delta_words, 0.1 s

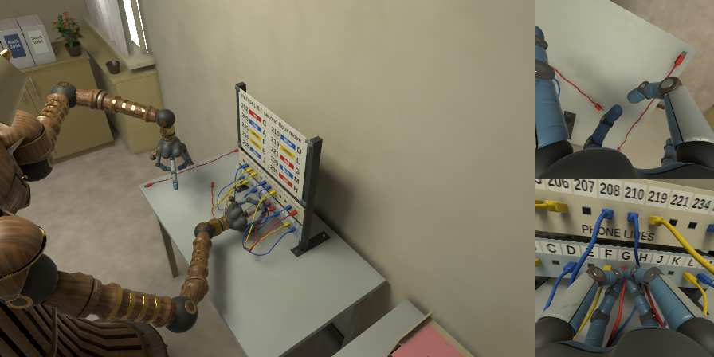R -5 1163 1156, 84 2 55, 42 62 -66, 2, tips 0 -9 177, 10 0 178, 0 12 178, -12 -1 178. L -421 1122 1354, 0 100 0, -98 0 -22, 20, tips 0 20 162, 146 0 158, 0 -20 162, -146 0 157. Base. Camera 2049, 1 65 76, 100 -2 0

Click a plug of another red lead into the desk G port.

R right 0 close 2t500502497i492500494m500492494r508501494 L right 0 close 1t500500500i501500499m500500500r501500500
